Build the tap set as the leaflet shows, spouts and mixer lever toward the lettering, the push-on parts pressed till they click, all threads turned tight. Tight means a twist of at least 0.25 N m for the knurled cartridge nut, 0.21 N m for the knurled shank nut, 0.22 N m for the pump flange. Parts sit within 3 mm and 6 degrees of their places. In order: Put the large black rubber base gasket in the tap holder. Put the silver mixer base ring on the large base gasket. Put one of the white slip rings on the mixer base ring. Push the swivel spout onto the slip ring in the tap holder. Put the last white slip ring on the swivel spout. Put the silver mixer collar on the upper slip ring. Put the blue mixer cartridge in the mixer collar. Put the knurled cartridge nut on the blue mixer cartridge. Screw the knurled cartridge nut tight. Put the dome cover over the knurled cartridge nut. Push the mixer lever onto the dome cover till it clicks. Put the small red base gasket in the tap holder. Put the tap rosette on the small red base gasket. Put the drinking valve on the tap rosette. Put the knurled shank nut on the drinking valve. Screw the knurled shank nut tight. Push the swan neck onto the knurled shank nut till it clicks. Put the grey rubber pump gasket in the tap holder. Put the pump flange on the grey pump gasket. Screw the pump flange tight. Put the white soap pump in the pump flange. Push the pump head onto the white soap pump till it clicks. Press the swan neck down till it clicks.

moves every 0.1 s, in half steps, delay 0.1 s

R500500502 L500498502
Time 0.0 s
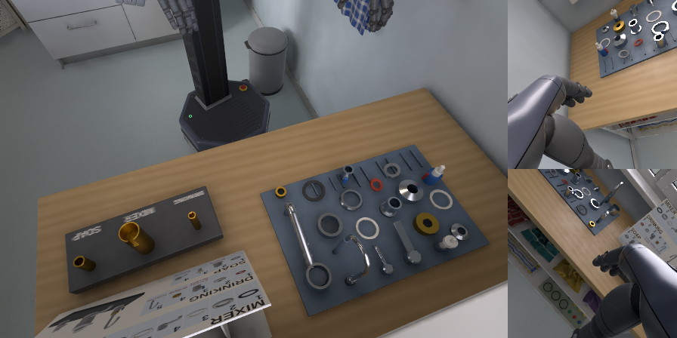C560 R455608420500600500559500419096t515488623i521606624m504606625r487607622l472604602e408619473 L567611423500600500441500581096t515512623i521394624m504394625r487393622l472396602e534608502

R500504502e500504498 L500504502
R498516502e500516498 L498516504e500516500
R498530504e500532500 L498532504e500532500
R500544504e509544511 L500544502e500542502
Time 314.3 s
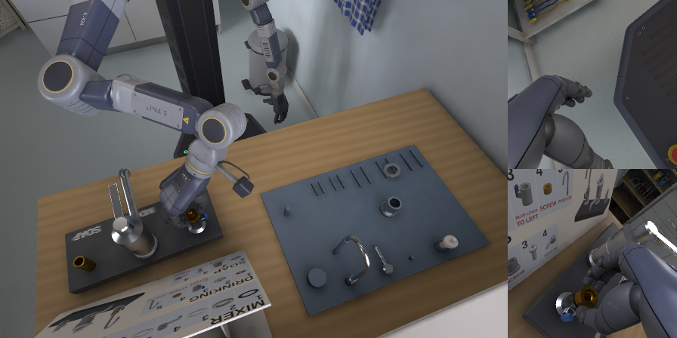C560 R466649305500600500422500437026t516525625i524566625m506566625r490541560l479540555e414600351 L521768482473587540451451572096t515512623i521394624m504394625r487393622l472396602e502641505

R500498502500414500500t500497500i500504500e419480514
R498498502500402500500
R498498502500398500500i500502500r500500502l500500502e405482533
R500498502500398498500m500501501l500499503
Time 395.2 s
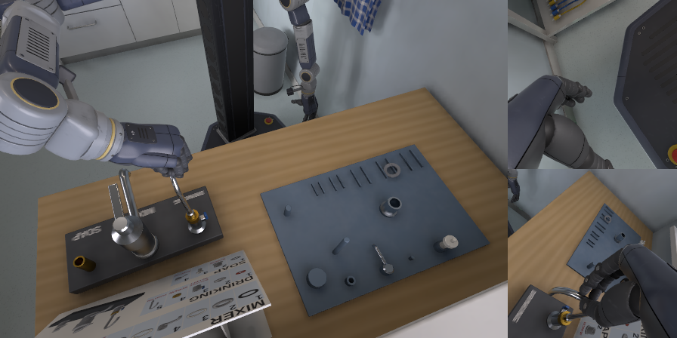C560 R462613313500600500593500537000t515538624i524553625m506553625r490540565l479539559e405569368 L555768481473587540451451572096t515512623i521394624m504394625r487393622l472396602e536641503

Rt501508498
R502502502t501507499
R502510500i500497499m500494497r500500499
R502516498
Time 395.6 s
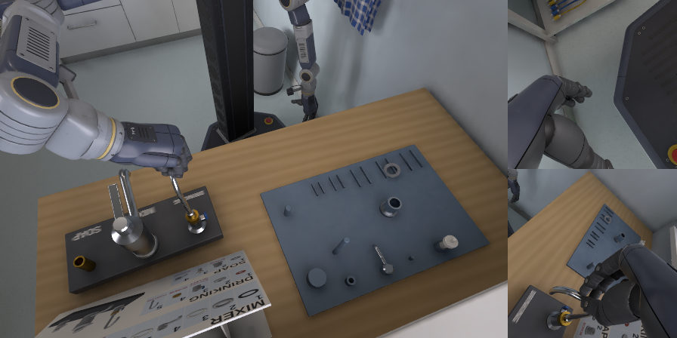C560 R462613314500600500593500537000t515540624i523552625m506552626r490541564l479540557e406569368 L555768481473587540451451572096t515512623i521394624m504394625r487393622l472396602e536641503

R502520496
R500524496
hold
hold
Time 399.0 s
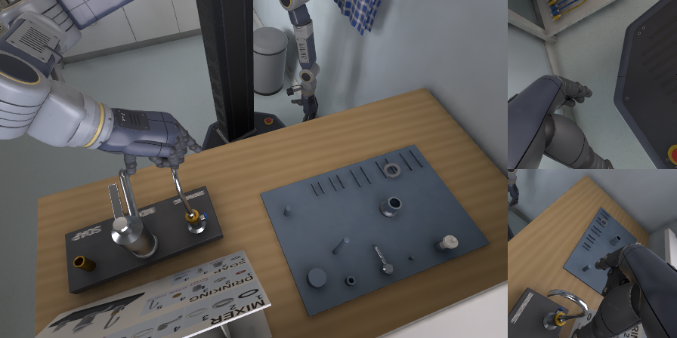C560 R463606314500600500593499536068t515489623i515601625m506544575r490540566l479539559e409581365 L555768480473587541451451572096t515512623i521394624m504394625r487393622l472396602e536641503

R567522548504530502500t500514499i500491499
R588528562506540501500t500512493i500490489
R601532567508544499500t500512486i500489484
R605534566508546497500t501512492i500492496m500500499e499534514
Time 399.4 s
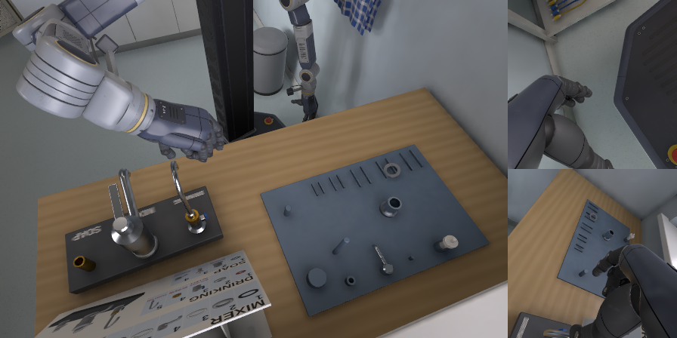C560 R479612324500600505599500511042t515507620i515584620m506544575r490540566l479539559e407590369 L555768481473587541451451572096t515512623i521394624m504394625r487393622l472396602e536641503

R606534562508546497500t500500498i500502499m500500499e505524506
R608534558508546497500t500501495i500499495m501500500e515518491
R611534552508546497500t500508495i501492496m500500499r500500499l500500499e528510475
R615534545508544497500t500500497i500501499e544506460
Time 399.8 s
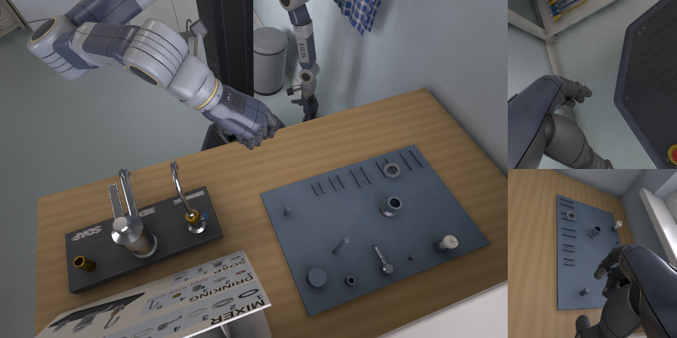C560 R503619337504599510597499475033t516513612i515580612m507544574r490540566l479539559e411594367 L555768480473587540451451572096t515512623i521394624m504394625r487393622l472396602e536641503

R616534537506544495500t500502500i500498499m499500500l501500500e564506450
R619534531506544495500t500495500i500504499m500500501r500500501l500500501e581508444
R621532523506542495500t500501500i500499500e601508442
R622532515506540495500t500498499i500502499
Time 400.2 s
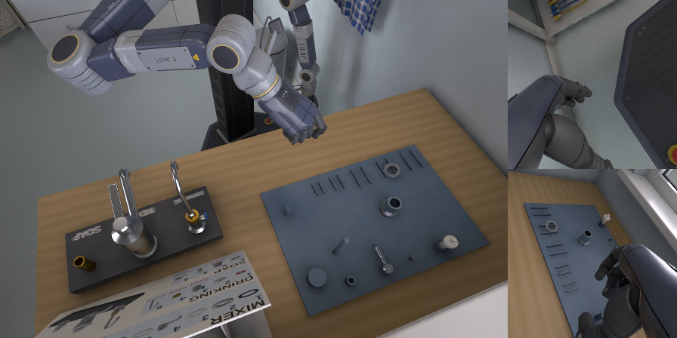C560 R529627344510599514584499445031t516515610i515579611m506544574r490540566l479539559e429595355 L555768481473587541451451572096t515512623i521394624m504394625r487393622l472396602e536640503

R623530508504538496500t500502500i500498499r500500499l501500500
R623530502502538496500t500506499i501494498m500500497r500500497l501501498
R623530500503538494500t500509499i501492498e631514486
R620530499503538494500t500506499i501495499m500500497r500500497l501500497e632508498
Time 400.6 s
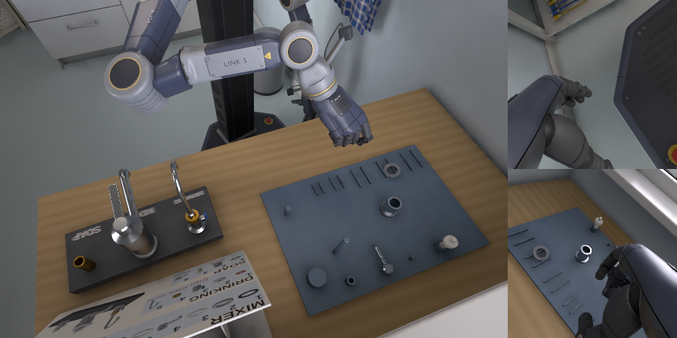C560 R557634345518597514564499423026t516518610i516575610m506544572r490540564l479539558e457599348 L555768480473587540451451572096t515512623i521394624m504394625r487393622l472396602e536641503

R622528497502538496500t500494499i499506500m500500503r500500502l500500501e636504511
R620530497502538496500m500500503r500500502e635500523
R602546498502532496500l500500502e612508534
R576566499502524496500r500500501e582516536
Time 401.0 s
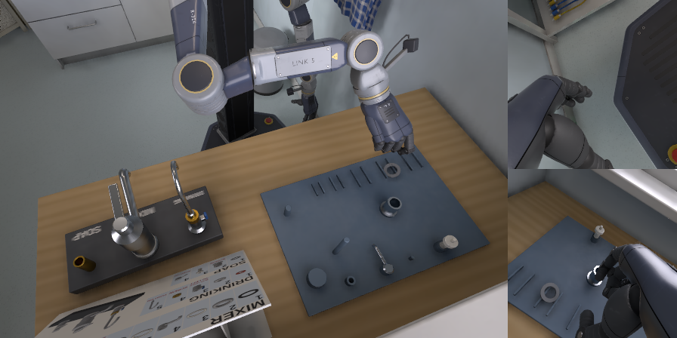C560 R584641344525596511541500409031t516516608i516578609m506544574r490540565l479539559e485600353 L555769481473587540451451572096t515512623i521394624m504394625r487393622l472396602e536641503

R542580498500516498500e547524532
R514586497e518530524
R500580498
R496566498
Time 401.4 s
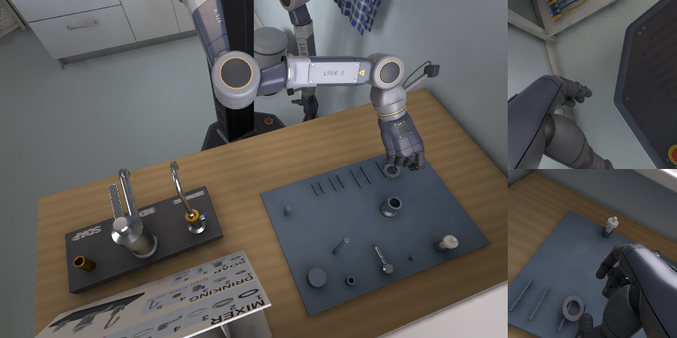C560 R592658344526596510532501405032t516514608i515579609m506544574r490540566l479539559e491606358 L555769481473587540451451572096t515512623i521394624m504394625r487393622l472396602e536641503

R496540500
R498514500
hold
hold
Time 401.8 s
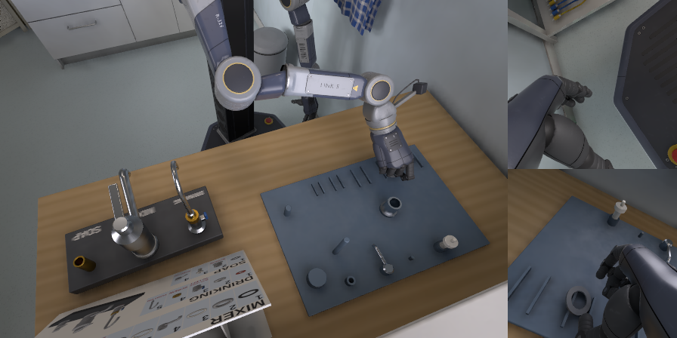C560 R592666344526596509532500405032t516514608i515579609m506544574r490540566l479539559e491608360 L555769481473587540451451572096t515512623i521394624m504394625r487393622l472396602e536641503

hold
hold
R498498500
R496498498
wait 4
R498500502500502498500
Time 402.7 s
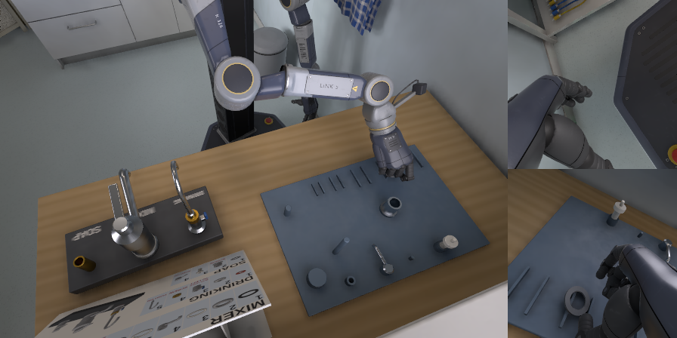C560 R592666344526596509532500405032t516514608i515579609m506544574r490540566l479539559e491608360 L555769481473587540451451572096t515512623i521394624m504394625r487393622l472396602e536641503

R500504502500510498500
R502512504502516498500
R507524505502514498500
R507534505500508500500
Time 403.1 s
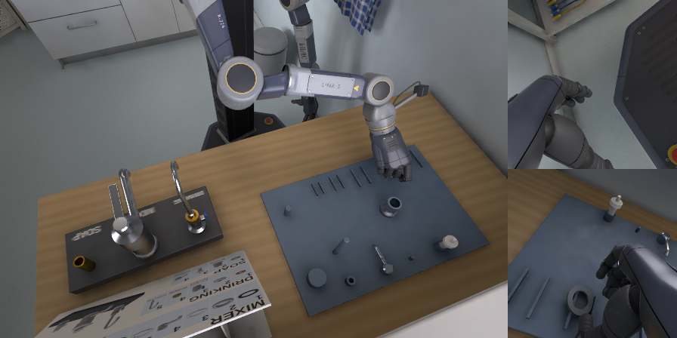C560 R593669344529595508523501403032t516514608i515579609m506544574r490540566l479539559e493610362 L555768481473587540451451572096t515512623i521394624m504394625r487393622l472396602e536641503

R506530503e515502513
R504522504e511500507
R502510502
hold
